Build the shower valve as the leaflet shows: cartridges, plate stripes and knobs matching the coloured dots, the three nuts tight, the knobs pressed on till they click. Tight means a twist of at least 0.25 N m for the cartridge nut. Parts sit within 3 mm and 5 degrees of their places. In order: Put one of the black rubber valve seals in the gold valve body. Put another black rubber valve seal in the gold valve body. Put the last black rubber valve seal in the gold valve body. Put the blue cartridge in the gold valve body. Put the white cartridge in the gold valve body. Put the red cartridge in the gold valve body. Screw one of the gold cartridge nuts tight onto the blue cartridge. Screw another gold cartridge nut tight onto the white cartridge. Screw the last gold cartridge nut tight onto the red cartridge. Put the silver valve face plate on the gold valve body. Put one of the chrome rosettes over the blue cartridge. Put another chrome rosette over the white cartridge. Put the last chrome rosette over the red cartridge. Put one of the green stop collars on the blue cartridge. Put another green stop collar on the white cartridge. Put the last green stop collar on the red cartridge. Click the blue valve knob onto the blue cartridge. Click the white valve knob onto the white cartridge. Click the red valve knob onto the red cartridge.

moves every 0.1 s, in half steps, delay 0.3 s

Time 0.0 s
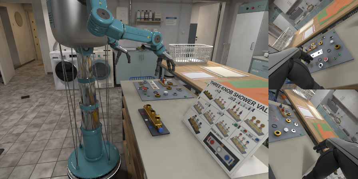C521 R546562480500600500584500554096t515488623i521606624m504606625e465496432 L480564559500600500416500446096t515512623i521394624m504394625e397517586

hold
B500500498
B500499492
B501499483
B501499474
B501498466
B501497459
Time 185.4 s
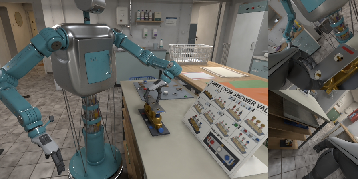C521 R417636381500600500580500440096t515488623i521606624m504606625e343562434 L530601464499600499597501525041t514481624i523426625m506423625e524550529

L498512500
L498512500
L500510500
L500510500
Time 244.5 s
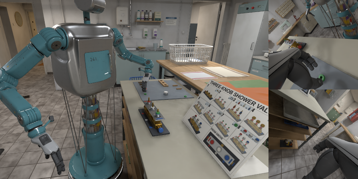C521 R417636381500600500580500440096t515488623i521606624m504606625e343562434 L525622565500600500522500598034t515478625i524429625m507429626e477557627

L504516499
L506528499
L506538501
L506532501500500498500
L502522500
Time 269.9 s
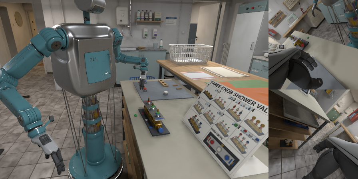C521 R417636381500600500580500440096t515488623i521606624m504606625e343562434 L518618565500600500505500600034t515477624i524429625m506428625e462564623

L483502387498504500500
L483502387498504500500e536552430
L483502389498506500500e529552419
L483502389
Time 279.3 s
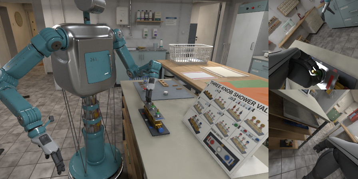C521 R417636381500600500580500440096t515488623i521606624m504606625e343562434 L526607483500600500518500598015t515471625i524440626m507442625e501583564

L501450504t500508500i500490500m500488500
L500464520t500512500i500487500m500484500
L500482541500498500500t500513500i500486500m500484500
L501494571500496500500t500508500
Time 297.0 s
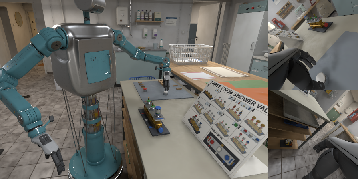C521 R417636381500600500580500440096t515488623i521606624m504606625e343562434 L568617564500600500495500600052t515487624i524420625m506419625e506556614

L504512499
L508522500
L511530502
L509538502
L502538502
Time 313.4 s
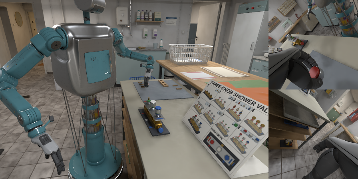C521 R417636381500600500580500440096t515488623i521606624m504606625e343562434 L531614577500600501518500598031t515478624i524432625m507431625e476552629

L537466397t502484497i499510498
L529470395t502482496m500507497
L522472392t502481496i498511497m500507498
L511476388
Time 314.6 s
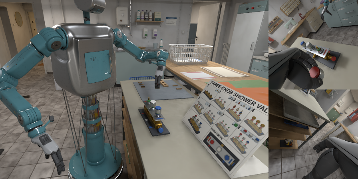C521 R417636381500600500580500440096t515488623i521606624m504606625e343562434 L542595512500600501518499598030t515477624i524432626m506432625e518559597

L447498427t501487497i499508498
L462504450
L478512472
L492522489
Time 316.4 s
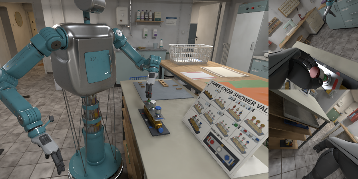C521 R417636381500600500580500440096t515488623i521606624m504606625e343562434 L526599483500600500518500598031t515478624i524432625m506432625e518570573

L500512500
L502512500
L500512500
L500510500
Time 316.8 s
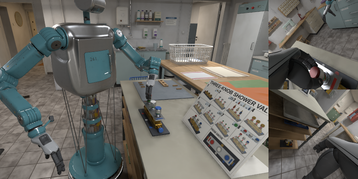C521 R417636381500600500580500440096t515488623i521606624m504606625e343562434 L526602483500600500518500598031t516478624i524432625m506432625e517571573

hold
L500506500500500500500t501484497i499509498m500505499
Lt501483496i499510497m500506498
Lt501481495i499511497
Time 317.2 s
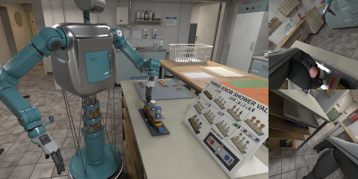C521 R417636381500600500580500440096t515488623i521606624m504606625e343562434 L526604483500600500518500598031t516478624i524432625m506432625e516571574

Lt502476494i498513497m499508498
Lt503465487i497519494m499514495
Lt504461485i497521493m499516494
L500510500t504460484i497522493m500516493
L500514500
L500518500
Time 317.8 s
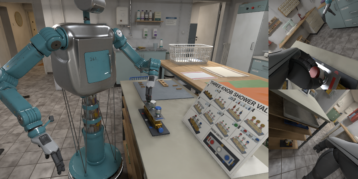C521 R417636381500600500580500440096t515488623i521606624m504606625e343562434 L526604483500600500518500598029t516477624i523433625m506433625e516571574

L500524500
L500528502
L500532502
L500534502
L502500500
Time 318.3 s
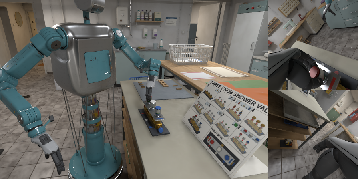C521 R417636381500600500580500440096t515488623i521606624m504606625e343562434 L526604483500600499518501598029t516477624i523433625m507434624e516571574

hold
L502502500500500500500
hold
hold
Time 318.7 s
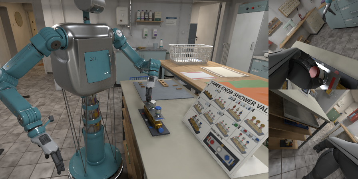C521 R417636381500600500580500440096t515488623i521606624m504606625e343562434 L526604483500600500518500598029t515478624i523433626m507434624e516571573

hold
L500498500
L500496500
Lt503462486i498519493
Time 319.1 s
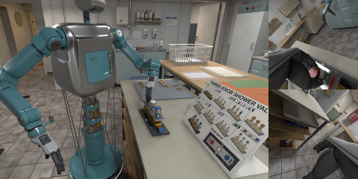C521 R417636381500600500580500440096t515488623i521606624m504606625e343562434 L526604483500600499518501598029t516478624i523433626m507434624e516571574

L500496500t504461485i498520493
Lt504460483i498521492m499516493
hold
Lt503469490i497516495m499512495
Lt501489498i498505499m499504499
L500494500t500501500i499499500m500499500
Lt500501500i500499500
L500492500t500501500i500499500m500499500
L500486502t500501500i500498500m500498500
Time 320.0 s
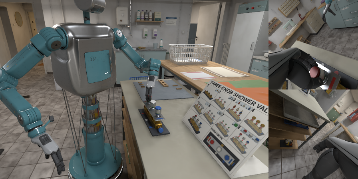C521 R417636381500600500580500440096t515488623i521606624m504606625e343562434 L526604483500600499518501598031t516479625i524433626m506433625e516571574

L500474502t500504500i500494500m500494500
L499456504t500507499i499490499m500489500
L496442513t500505499i499493499m500492500
L491438538t500502500
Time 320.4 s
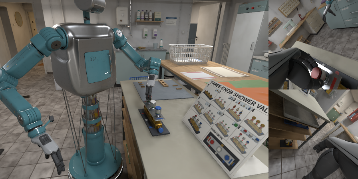C521 R417636381500600500580500440096t515488623i521606624m504606625e343562434 L526601483500600499518501598036t516481625i525430626m507431625e517571574

L484444568t500499500i500499500
L478458590
L478470598
L479482592
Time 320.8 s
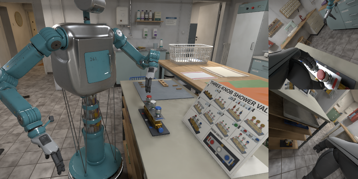C521 R417636381500600500580500440096t515488623i521606624m504606625e343562434 L525589489500600499518501598049t515486624i524422625m507422625e520567576

L481492581
L487502559
L493504536
L497504515
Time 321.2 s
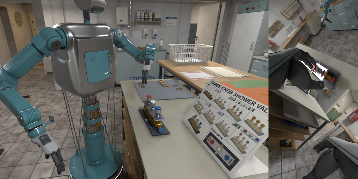C521 R417636381500600500580500440096t515488623i521606624m504606625e343562434 L520583508501600499518501598049t515485624i524421625m507422625e518560595

hold
hold
hold
hold
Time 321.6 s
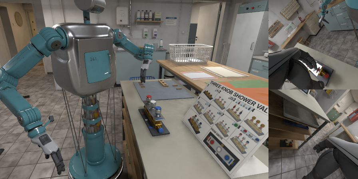C521 R417636381500600500580500440096t515488623i521606624m504606625e343562434 L519584514500600499518501598049t515485624i524421625m507422625e515555606

hold
hold
hold
hold
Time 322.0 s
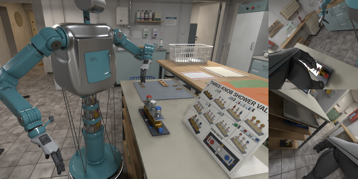C521 R417636381500600500580500440096t515488623i521606624m504606625e343562434 L519584515500600499518500598049t515485624i524421625m507422625e515555606

hold
hold
hold
hold
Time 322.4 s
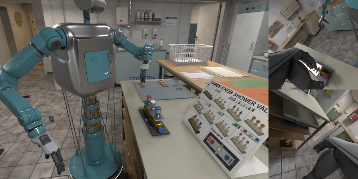C521 R417636381500600500580500440096t515488623i521606624m504606625e343562434 L519584515500600500518500598049t515485624i524421625m507422625e515555606

done
